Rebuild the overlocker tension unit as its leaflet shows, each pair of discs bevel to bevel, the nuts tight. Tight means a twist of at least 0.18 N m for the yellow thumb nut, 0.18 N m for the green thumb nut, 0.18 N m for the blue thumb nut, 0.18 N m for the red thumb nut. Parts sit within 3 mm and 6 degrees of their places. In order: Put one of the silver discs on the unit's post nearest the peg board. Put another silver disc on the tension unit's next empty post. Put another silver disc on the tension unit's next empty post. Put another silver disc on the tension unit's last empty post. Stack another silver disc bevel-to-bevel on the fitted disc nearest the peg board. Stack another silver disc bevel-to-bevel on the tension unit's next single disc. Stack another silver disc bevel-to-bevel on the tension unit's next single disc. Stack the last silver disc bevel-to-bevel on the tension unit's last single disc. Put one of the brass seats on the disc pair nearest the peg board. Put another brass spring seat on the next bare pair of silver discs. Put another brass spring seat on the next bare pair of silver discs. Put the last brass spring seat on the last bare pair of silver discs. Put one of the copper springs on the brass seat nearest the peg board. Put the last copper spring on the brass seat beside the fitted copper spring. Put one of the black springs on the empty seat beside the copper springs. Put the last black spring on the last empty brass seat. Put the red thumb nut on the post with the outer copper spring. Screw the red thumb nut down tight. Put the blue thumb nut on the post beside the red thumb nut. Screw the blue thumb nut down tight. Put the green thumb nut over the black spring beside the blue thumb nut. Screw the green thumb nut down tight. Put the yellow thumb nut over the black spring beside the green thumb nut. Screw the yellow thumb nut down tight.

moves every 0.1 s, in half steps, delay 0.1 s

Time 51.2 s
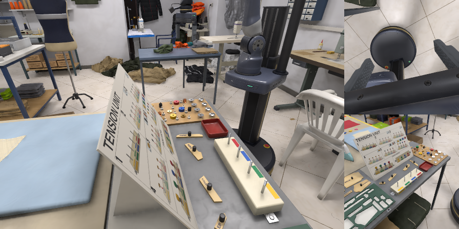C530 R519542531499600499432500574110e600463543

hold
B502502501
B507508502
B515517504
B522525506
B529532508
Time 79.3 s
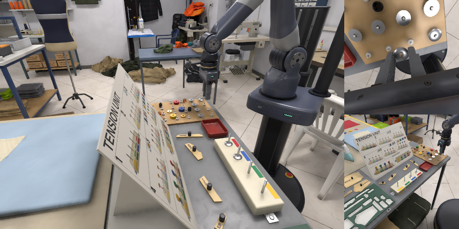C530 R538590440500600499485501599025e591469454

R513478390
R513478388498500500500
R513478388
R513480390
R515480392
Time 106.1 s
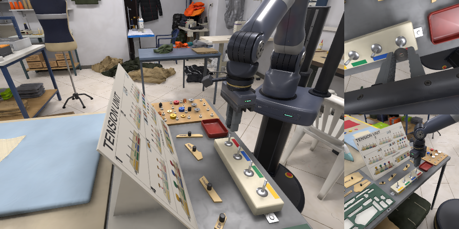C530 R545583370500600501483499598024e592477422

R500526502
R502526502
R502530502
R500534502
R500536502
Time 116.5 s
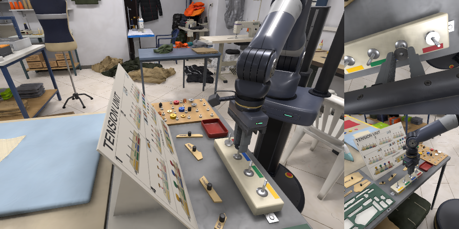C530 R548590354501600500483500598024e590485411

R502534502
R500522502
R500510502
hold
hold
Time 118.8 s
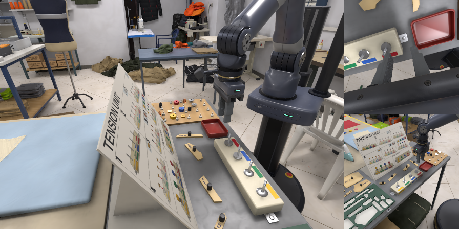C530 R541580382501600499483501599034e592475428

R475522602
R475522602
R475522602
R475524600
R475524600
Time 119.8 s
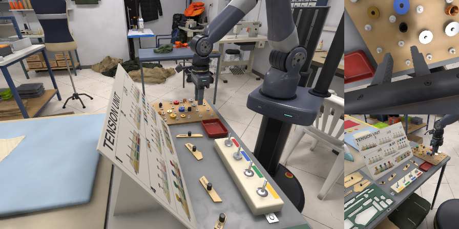C530 R528592435500600499484501599034e584473449

R490510546
R492506532
R494504522
R498502514
R500502508
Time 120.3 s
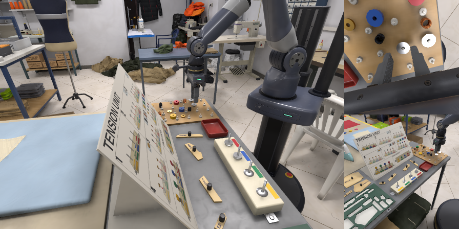C530 R525595445500600499484501599034e581474454

hold
hold
R500498500
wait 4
R502500498
hold
hold
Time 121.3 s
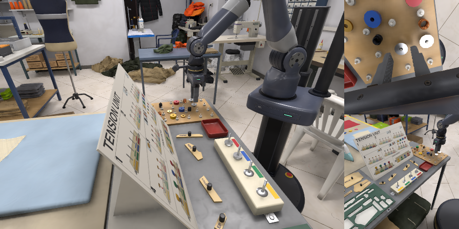C530 R525595445500600499484501599034e581474454

hold
R500508500
R500518500
R502524500
R502522502
R500516502
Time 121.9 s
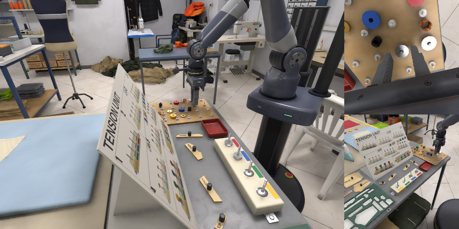C530 R525598445500600499484501599034e578475453

R500508500
hold
hold
R500500500500500500493
hold
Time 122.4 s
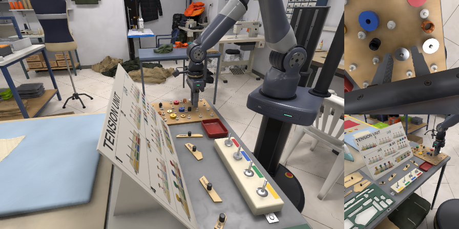C530 R525601445500600499484501599033e577476453

R502500500500500500493
hold
R502500502500500500493
R500500502
hold
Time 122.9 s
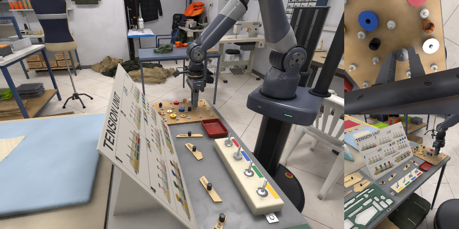C530 R525601445500600500484500599024e577476453

hold
R500480500
R502460496
R506444478
R510442454
R519454426
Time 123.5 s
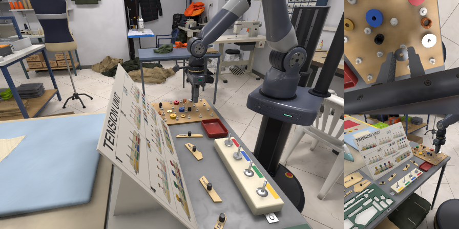C530 R525594443500600499485501599024e582473453

R525470404
R527478392
R527480392
R525478394498498500500
R527478394
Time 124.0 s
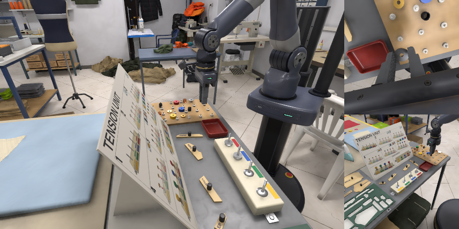C530 R532585418500600500484500599024e589471444

R527480392
R527480392500500500500
R525480392
R525482394
R527488394
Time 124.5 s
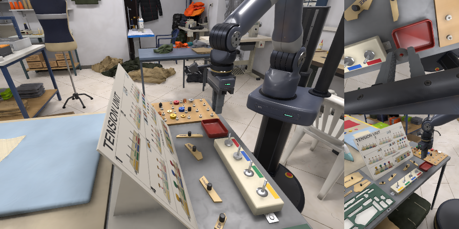C530 R539579389500600500484500599024e592473432

R527492392498498500500
R527496390
R525496392
R523496404
R521496414
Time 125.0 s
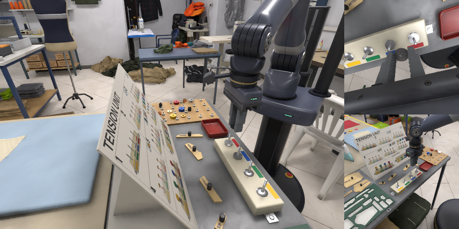C530 R546577359500600500483500599024e592480417

R519498430
R515498448
R510498464
R506498476
R504498486
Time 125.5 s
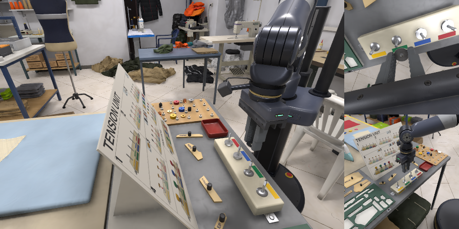C530 R550577341500600500483500598024e593487407

R502498492
hold
hold
hold
hold
hold
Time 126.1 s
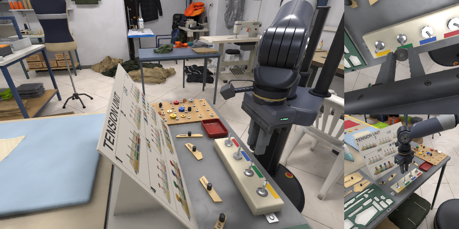C530 R551576339500600500483500598024e593488406

R500496504
R500496506
hold
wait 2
R502514502
R502530502
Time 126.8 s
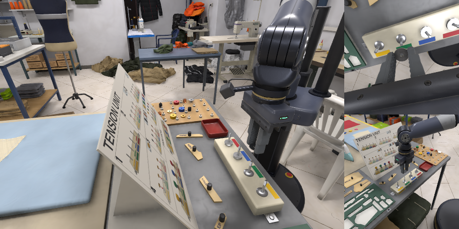C530 R551576339500600499483501598024e593488406

R502540502
R500540502
R500534502500500498500
R500524502
R500524502
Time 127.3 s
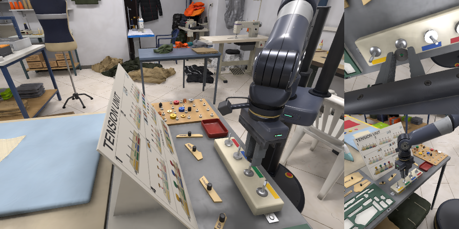C530 R551587339501600500483500598024e591491403

R502532504
R500536504
R500534502
R500522502
R502508502
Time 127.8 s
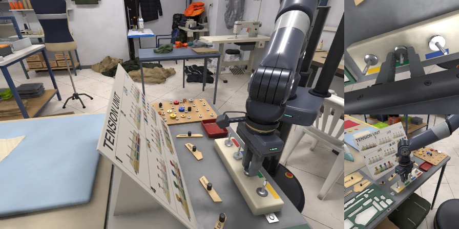C530 R551596339501600500483500599024e589494401

hold
R500498502
hold
hold
R500498504500500500510
hold
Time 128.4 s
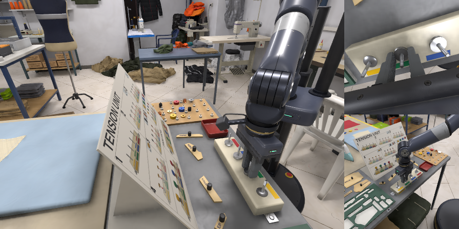C530 R551596339501600500483500598024e589495401

hold
hold
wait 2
R502480502
R500460502
R500432504
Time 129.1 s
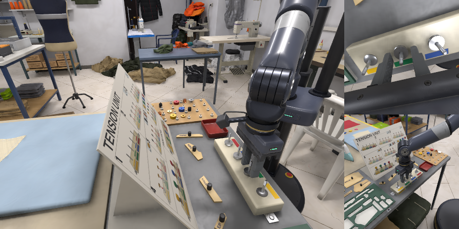C530 R551594339501600500483500598034e589494401

R498416514
R490430546
R481462582500498500500
R475486602
R475496608
